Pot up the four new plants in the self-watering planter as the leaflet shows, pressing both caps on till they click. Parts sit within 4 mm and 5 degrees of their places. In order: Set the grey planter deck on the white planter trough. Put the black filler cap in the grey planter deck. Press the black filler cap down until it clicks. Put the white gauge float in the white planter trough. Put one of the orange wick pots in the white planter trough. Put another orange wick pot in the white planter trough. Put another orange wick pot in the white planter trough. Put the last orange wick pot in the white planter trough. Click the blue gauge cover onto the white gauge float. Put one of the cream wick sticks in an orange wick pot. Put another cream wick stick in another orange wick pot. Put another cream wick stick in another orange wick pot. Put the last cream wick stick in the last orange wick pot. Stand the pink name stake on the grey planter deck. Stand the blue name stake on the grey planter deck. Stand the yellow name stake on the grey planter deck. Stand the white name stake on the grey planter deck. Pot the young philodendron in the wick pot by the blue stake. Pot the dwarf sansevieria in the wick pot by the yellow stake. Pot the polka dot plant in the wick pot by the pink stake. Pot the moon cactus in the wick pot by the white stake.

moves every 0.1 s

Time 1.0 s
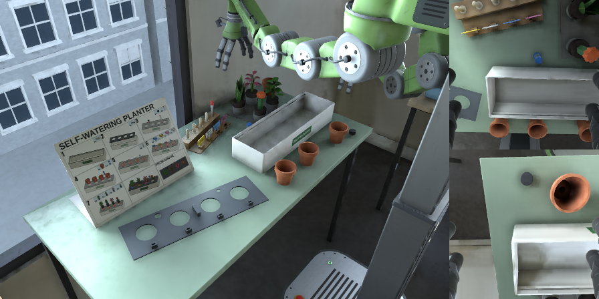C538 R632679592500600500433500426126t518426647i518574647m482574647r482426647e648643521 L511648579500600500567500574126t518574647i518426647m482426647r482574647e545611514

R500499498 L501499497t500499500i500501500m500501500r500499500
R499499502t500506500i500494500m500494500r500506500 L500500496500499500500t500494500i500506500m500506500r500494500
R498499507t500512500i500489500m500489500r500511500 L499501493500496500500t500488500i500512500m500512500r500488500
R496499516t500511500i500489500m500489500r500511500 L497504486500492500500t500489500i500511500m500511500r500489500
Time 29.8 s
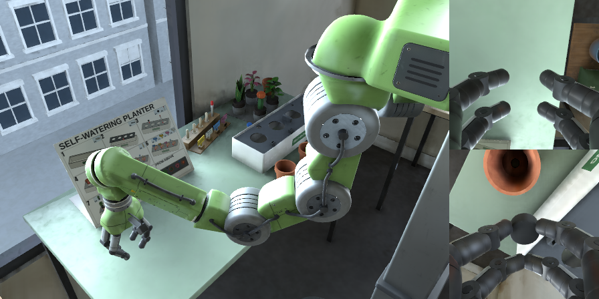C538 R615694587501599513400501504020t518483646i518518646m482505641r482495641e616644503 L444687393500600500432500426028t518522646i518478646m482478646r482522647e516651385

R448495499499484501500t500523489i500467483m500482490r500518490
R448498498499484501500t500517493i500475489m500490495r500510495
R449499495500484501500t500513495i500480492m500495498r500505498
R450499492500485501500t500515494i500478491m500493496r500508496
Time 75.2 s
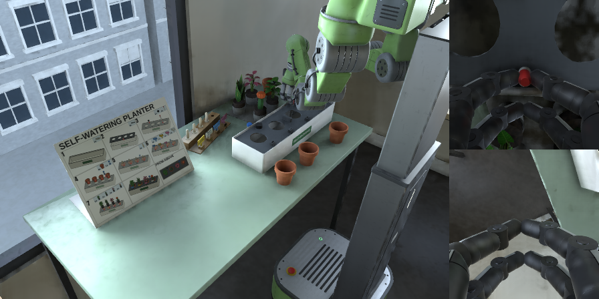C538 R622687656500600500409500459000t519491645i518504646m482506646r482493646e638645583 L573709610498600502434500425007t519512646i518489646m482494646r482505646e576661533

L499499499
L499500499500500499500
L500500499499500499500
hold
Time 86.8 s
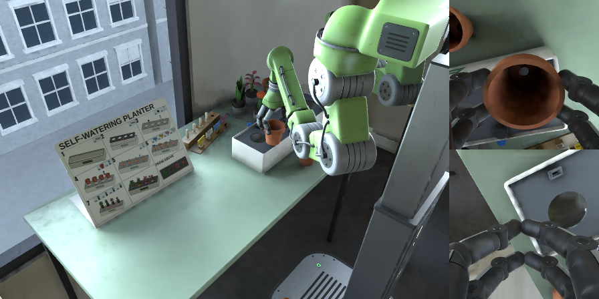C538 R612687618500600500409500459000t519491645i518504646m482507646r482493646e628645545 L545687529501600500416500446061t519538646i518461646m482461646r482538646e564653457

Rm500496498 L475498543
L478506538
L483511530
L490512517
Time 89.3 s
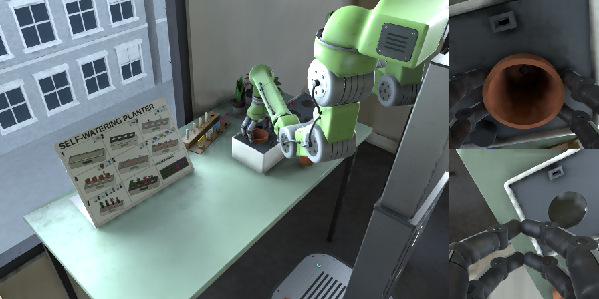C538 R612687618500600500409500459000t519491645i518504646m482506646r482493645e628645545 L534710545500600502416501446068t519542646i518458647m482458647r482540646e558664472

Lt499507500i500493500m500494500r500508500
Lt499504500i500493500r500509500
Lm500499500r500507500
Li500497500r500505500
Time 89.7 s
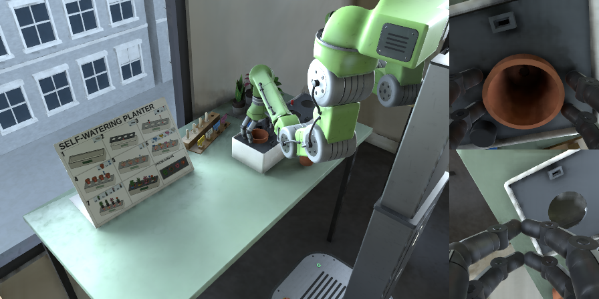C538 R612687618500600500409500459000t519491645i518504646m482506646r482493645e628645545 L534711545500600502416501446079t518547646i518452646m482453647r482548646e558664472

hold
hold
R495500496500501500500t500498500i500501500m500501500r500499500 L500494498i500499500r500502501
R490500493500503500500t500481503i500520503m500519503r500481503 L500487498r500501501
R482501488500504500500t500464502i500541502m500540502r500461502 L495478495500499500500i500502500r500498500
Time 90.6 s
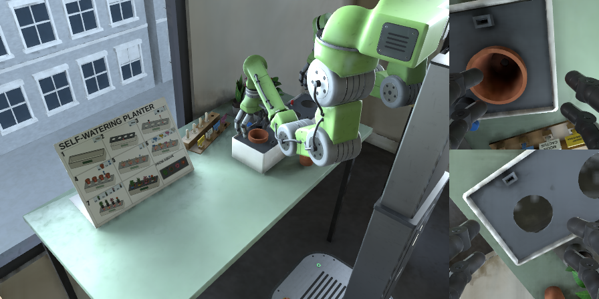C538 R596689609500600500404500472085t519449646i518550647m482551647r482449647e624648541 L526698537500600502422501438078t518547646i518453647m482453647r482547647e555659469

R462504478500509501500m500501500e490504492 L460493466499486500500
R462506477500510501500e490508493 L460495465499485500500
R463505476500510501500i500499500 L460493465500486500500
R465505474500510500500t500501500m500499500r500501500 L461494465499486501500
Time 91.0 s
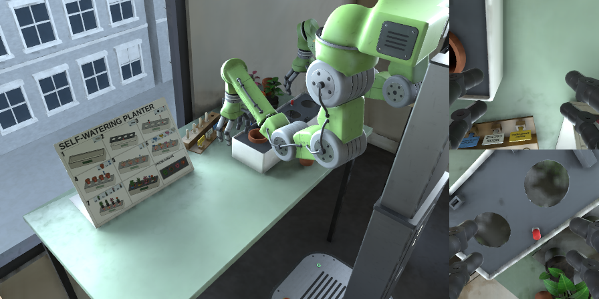C538 R579691600500600500401500486087t519448646i518552647m482552647r482448647e619651537 L508696523501600502437502422078t518547646i518453647m482453647r482547647e551658463

R467505472500510500500 L462494464499486501500
R472505467500511501500 L464494462499485500500
R480506463500512501500 L465494459499485500500
R490507458500512501500 L468494458499486501500
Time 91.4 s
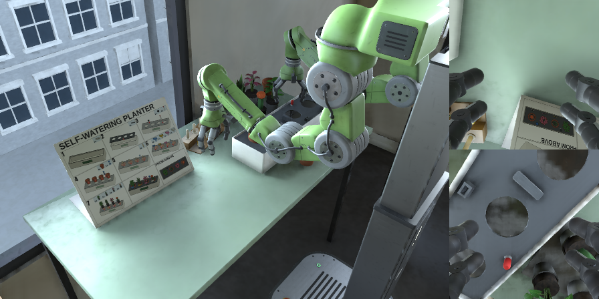C538 R567694586501600501400501504086t519449646i518551647m482551647r482449647e617655532 L491693506501600501456501410078t518547646i518453647m482453647r482547647e546657459

R500506457500512501500 L471494457499486501500
R509506457499511500500 L473493454499485500500
R514505458499510500500 L476493453499485500500
R517505459499510500500 L477494454499486501500
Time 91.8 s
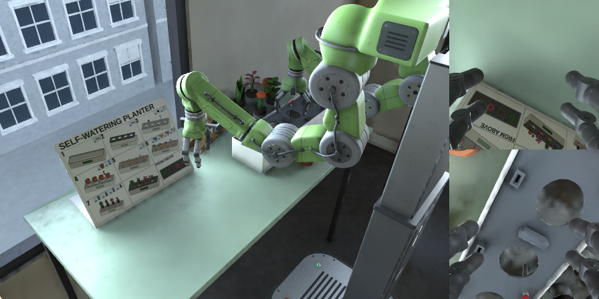C538 R569697567500600501402500521086t519449646i518551647m482551647r482449647e625660521 L479691487501600501477501403078t518547646i518453647m482453647r482547647e543655453

R518506459499510500500 L477494453499486501500
R518507460499509500500 L478494453499486500500
R518508460499509500500 L479494453499486500500
R518508462499509500500 L480494456499487501500
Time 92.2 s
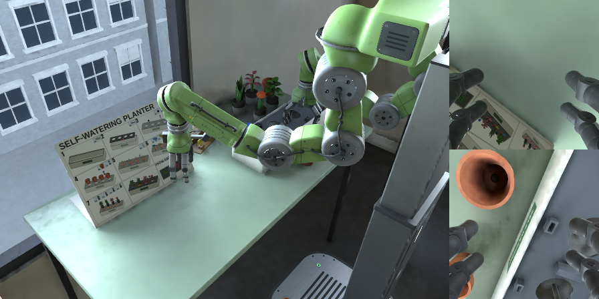C538 R576700549499600501406499535086t519449646i518551647m482551647r482449647e638664511 L468688466501600501498501400078t518547646i518453647m482453647r482547647e538652448

R517510465499508499500 L482494461499488501500
R514512471499507499500 L487496472499491500500
R511514478499505500500 L493497483499495500500
R507514487499503500500 L498498493499498501500
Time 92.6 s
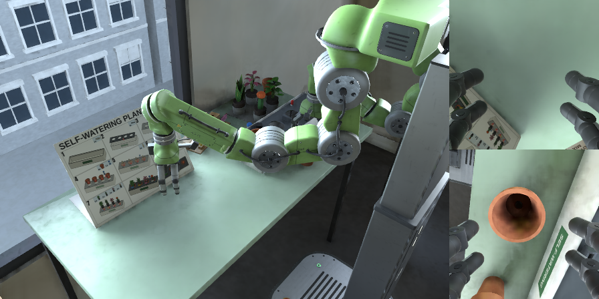C538 R582704536500600501411499545086t519449646i518551647m482551647r482449647e649668507 L462687453501600500512500401078t518547646i518453647m482453647r482547647e533651444

R504512494 L500498498
R502506498 L501499500
hold
hold
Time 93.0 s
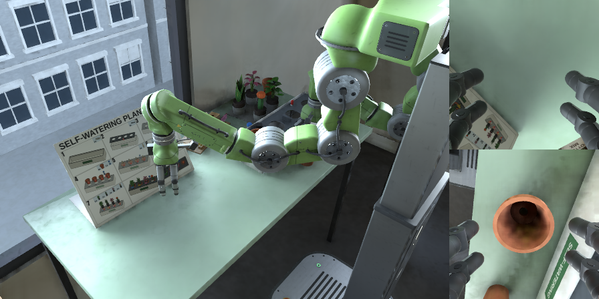C538 R583708535500600500411500546086t519449646i518551647m482551647r482449647e650670507 L462687453500600500512500401078t518547646i518453647m482453647r482547647e533651444

hold
R501500500
R502500500 L502499501
R502500501
hold
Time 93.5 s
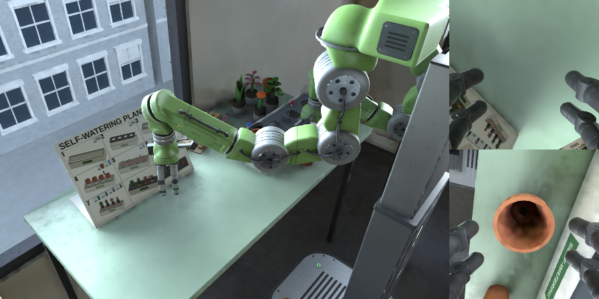C538 R583708535500600500411500546086t519449646i518551647m482551647r482449647e650670507 L462687453500600500512500401078t518547646i518453647m482453647r482547647e533651444

L502499500
hold
R501501499
R501506498
R501511498t500502500i500498500m500498500r500503500
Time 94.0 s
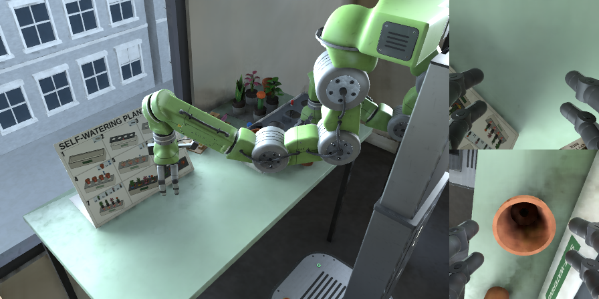C538 R583710535500600500411500546086t519449646i518551647m482551647r482449647e650671507 L462687453500600500512500401078t518547646i518453647m482453647r482547647e534651444

R501518498t500503500i500495500m500495500r500506500
R501522499t500514500i500480499m500480499r500521499
R501518500t500500501i500499500m500499500r500502500
R501512500t500498500i500504500m500503500r500496500
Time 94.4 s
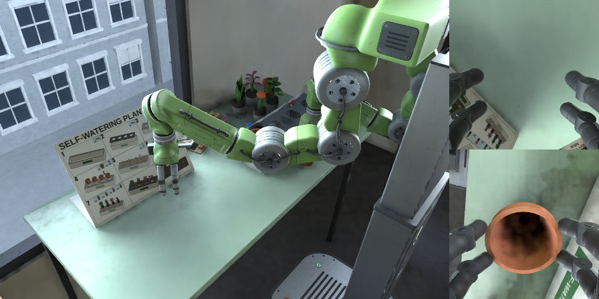C538 R583718534500600500411500546071t519455647i518542647m482543647r482458646e652674506 L462687453500600500512500401078t518547646i518453647m482453647r482547647e534651444

R502507499i500508500m500508500r500492500
Rm500503500r500496500
R501500500i500501500
Rt500503500i500497500m500498500r500503500
Rt500509500i500492500m500492500r500509500
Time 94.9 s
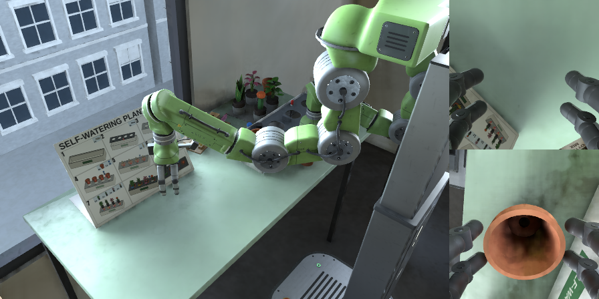C538 R583719534500600500411500546076t519454646i518546647m482547647r482454646e652675506 L462687453500600500512500401078t518547646i518453647m482453647r482547647e534651444

R501499500t500512500i500488500m500489500r500512500
Rt500511500i500488500m500488500r500512500
Rt500504499i500493499m500492499r500507499
Rt500516497i500475495m500475495r500524495
Rt500528492i500459487m500459487r500540487
Rt500532491i500456485m500455485r500544485
Rm500456485
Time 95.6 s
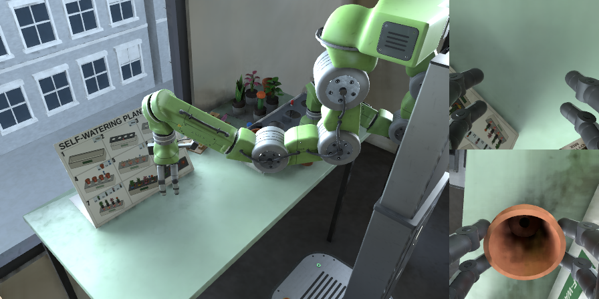C538 R583719534500600500411500546061t519462646i518539646m482540646r482462646e652675506 L462687453500600500512500401078t518547646i518453647m482453647r482547647e534651444

hold
Rt499530491
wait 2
R501493500
R501486500
R499477502500501501500
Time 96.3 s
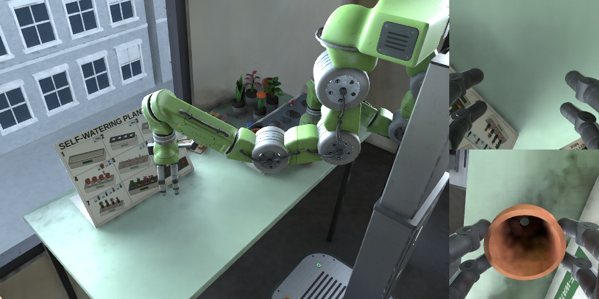C538 R583716534500600500411500546061t519462646i518539646m482540646r482462646e652674506 L462687453500600500512500401078t518547646i518453647m482453647r482547647e534651444

R497469504500503500500
R493462508500504500500
R489458512500505500500
R485458518500506500500
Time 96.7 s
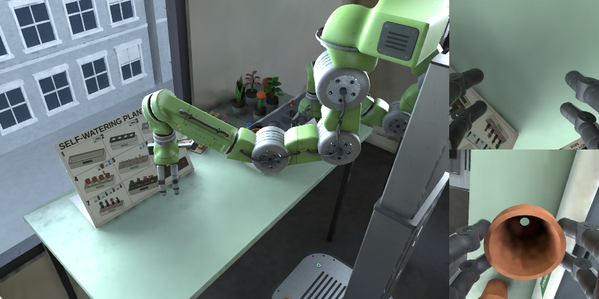C538 R579701538500600500414500551061t519462646i518539646m482540646r482462646e645666508 L462687453500600500512500401078t518547646i518453647m482453647r482547647e534651444

R480461524500507500500
R474470530500508500500
R470481534501508501500
R467490537501507501500e463487522 L501499500e500501500
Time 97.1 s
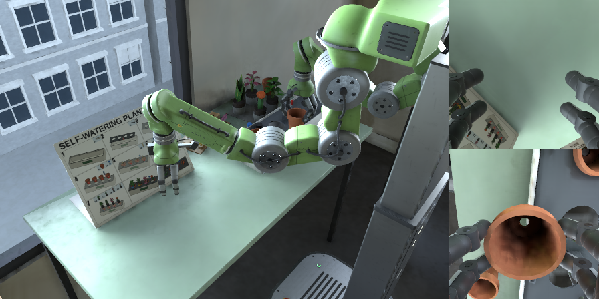C538 R569688550501600499420501560061t519462646i518539646m482540646r482462646e631653515 L462687453500600500512500401078t518547646i518453647m482453647r482547647e534651444

R467497538501506501500e463492524
R471504533501505502500e469499521
R477510526501505502500e477502517
R487511516e487504510
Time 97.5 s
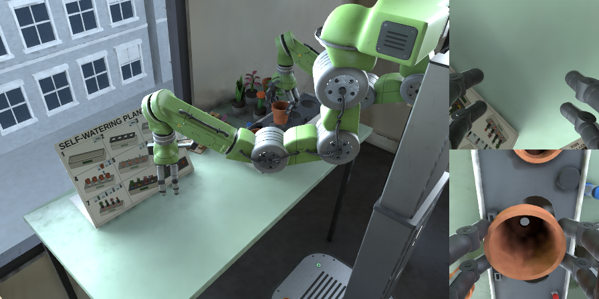C538 R556690565501600499426502567061t519462646i518539646m482540646r482462646e617650525 L462687453500600500512500401078t518547646i518453647m482453647r482547647e534651444

R495511507e496505503
R499506501e500504500
R500501500
hold
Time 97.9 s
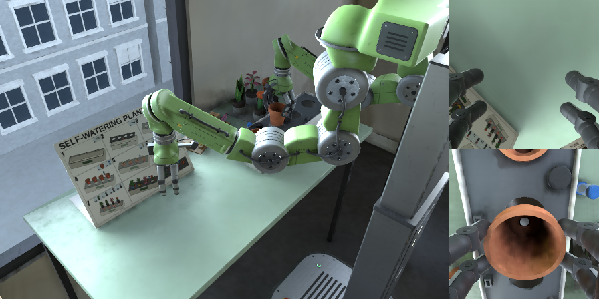C538 R555694566500600500426500567061t519462646i518539646m482540646r482462646e616652525 L462687453500600500512500401078t518547646i518453647m482453647r482547647e534651444

hold
hold
hold
R502505499501500500500
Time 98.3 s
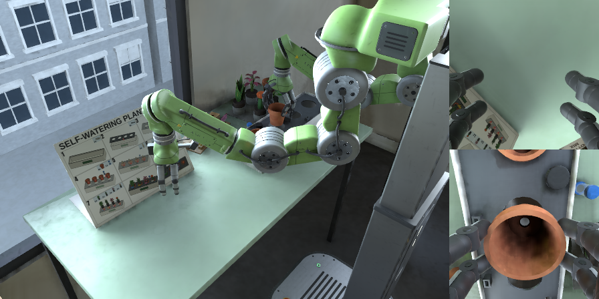C538 R554694567500600500426500567061t519462646i518539646m482540646r482462646e616652525 L462687453500600500512500401078t518547646i518453647m482453647r482547647e533651444

R503513498
R502522498
R501527500
R501526500500500500500
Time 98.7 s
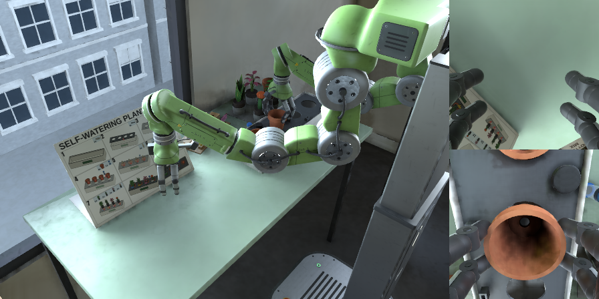C538 R555703566500600501426500567061t519462646i518539646m482540646r482462646e617657524 L462687453500600500512500401078t518547646i518453647m482453647r482547647e534651444

R501521500
R502514500
R502510500t499523495i501466491m501466491r501533491
Rt500508499i500488499m500488499r500512499
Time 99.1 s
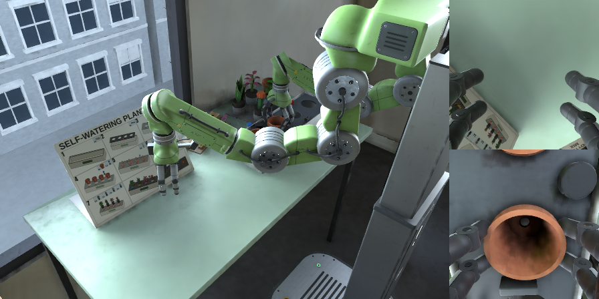C538 R555710566500600501426500567061t519462646i518539646m482540646r482462646e618661524 L462687453500600500512500401078t518547646i518453647m482453647r482547647e534651444

R501501499t500499500i500501500m500501500r500499500
Rt500499500i500501500m500501500r500499500
Rt500499500i500501500m500501500r500499500
Rt500498500i500502500m500501500r500499500
Rt500495500i500505500m500505500r500494500
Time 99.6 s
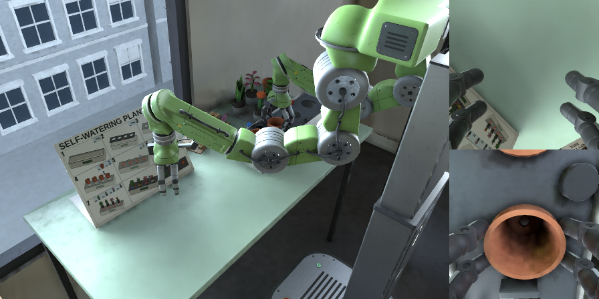C538 R555710566500600501426500567067t519459646i518542646m482543647r482459646e618661524 L462687453500600500512500401078t518547646i518453647m482453647r482547647e533651444

Rt500494500i500507500m500506500r500493500
Ri500507500m500504500r500493500
Rt499499500m500501500r500495500
Rm500499500
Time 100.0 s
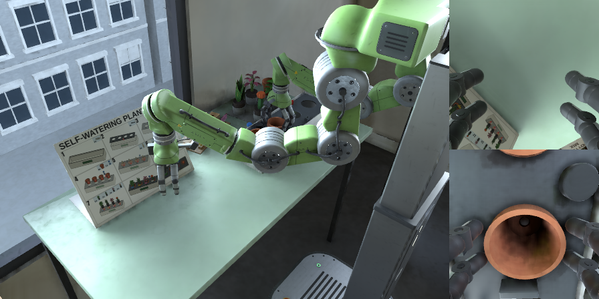C538 R555710566500600501426500567079t519453646i518549646m482548647r482452646e618661524 L462687453500600500512500401078t518547646i518453647m482453647r482547647e533651444

hold
hold
R502493500m500499500
R503485500i500499500r500501500
R507476501501500499500i500498500r500502500
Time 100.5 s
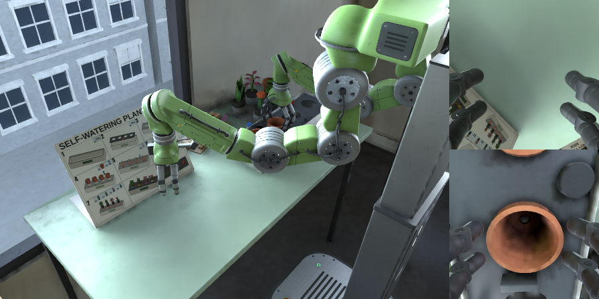C538 R555707566500600501426500567079t518454646i518549646m482547647r482451646e618660524 L462687453500600500512500401078t518547646i518453647m482453647r482547647e533651444

R514472502502500498500t500496500i500501500m500503500r500499500
R525476504503500497500t500495500i500502500m500504500r500497500
R534483506503500496500m500504500
R530490505503500496500
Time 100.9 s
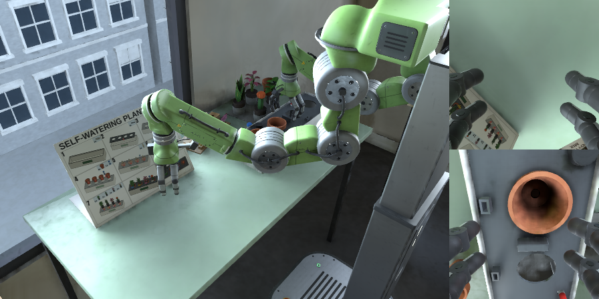C538 R565697568504600505426499567084t518450646i518550646m482550647r482450647e623655521 L462687453500600500512500401078t518547646i518453647m482453647r482547647e533651444

R520495503502500497500i500501500
R510498502
hold
hold
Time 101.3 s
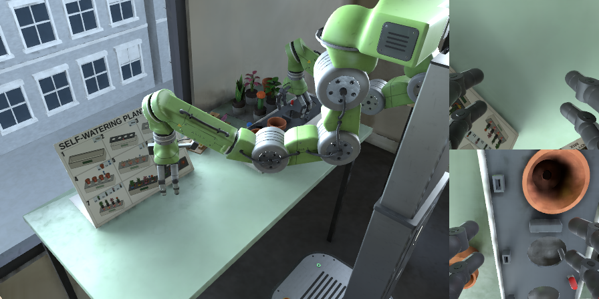C538 R570696569506600507426500567085t518449646i518551646m482551647r482449646e625654520 L462687453500600500512500401078t518547646i518453647m482453647r482547647e533651444

hold
R502499500 B499500500
B493494500
B483484501
